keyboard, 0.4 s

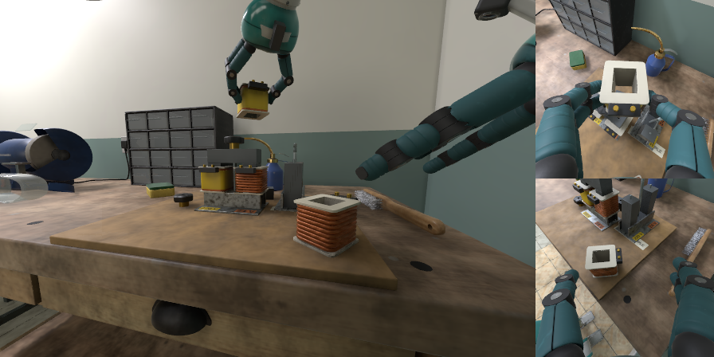R 151 4 194, -43 61 66, 82 -5 57, 126, tips 0 -75 146, 12 74 147, -12 74 147. L -26 -126 388, -28 62 73, 94 2 34, 51, tips 0 34 145, 12 -35 146, -12 -35 146. Base. Camera 118, 0 12 99, 100 0 0

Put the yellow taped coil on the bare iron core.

L> d36 f3 s16 q16 x15
